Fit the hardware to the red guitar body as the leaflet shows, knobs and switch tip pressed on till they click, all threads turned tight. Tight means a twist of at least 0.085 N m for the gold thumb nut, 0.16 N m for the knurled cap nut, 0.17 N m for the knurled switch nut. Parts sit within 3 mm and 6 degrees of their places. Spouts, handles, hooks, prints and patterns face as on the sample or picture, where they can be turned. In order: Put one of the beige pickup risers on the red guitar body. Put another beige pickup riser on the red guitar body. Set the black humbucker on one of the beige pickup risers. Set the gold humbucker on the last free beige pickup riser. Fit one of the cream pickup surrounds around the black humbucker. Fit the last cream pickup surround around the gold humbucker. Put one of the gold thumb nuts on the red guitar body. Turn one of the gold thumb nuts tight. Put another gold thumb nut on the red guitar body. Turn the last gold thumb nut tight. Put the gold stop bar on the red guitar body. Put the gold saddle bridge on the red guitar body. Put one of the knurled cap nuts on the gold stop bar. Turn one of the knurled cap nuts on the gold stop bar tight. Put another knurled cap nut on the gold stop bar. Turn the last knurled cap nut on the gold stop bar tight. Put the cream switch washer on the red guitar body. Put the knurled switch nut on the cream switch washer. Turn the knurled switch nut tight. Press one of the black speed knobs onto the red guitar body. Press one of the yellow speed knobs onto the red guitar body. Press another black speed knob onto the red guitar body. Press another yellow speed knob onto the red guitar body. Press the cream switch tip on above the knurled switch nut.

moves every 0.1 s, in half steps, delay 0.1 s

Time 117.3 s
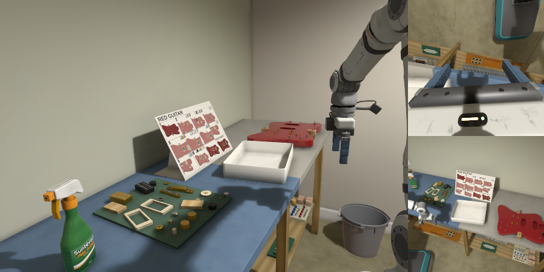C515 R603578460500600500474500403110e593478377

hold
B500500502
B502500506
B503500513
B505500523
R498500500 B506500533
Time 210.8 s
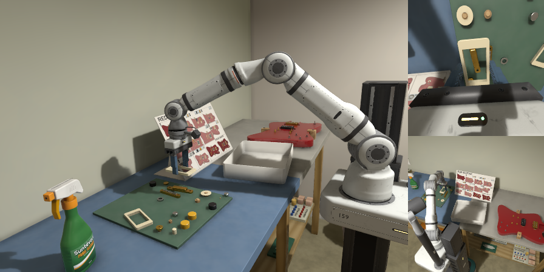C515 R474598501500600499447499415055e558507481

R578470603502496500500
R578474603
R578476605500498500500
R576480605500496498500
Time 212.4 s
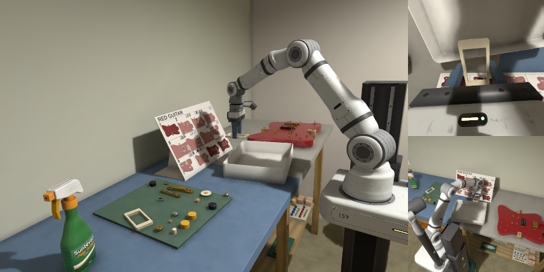C515 R538592586500600500455500411055e590497517

R576514603500498498500
R571514597500496500500
R567512589
R555510572502498500500
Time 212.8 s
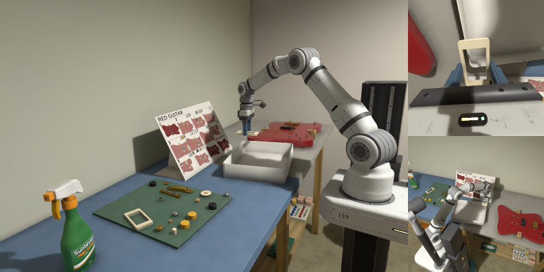C515 R553595607500600499457499410055e595504529

R538508553
R518504527
R507502510
hold
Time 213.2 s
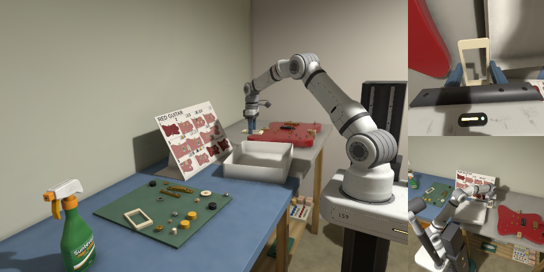C515 R561597616500600500457500410055e598509536

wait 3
R500498498
R498498498
hold
hold
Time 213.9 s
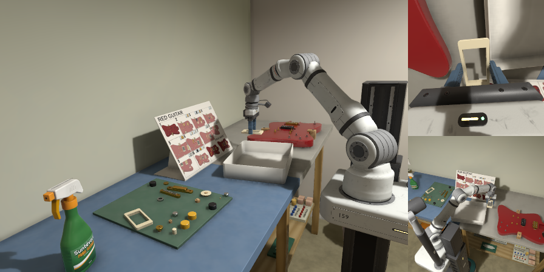C515 R560597616500600500457500410055e598509536

hold
hold
B496500499
B490500498
B483500496
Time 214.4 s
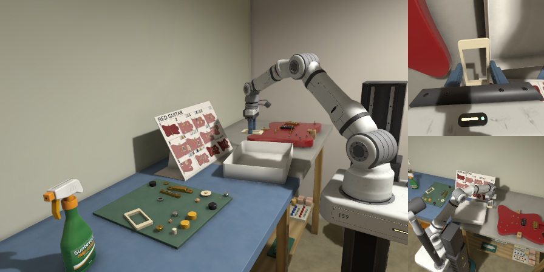C515 R560597616500600500457500410055e598509536

B477500493
B470500490
B464501487
B459501485
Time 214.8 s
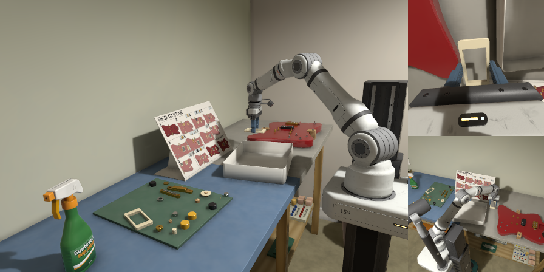C515 R567597624500600500457500410055e604509544

B455501485
B452502485
B450502485
B450503486
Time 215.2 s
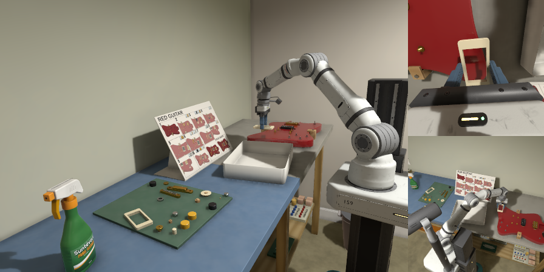C515 R583597641500600500454500411055e617509559

B450503489
B451503491
B453504495
B457504497
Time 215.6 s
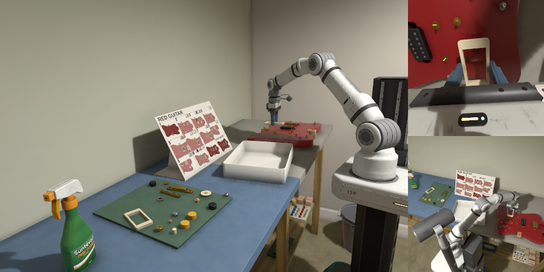C515 R603597660500600500449500414055e633509577

B462504501
B467504504
B473505505
B479505506
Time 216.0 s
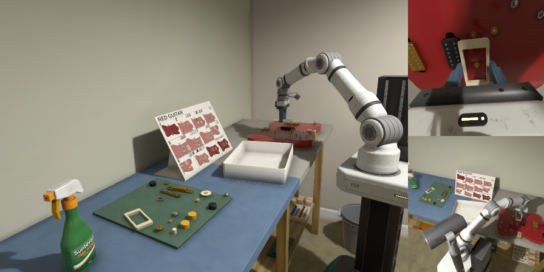C515 R618597675500600500447500415055e645509590

B486505507
hold
hold
hold
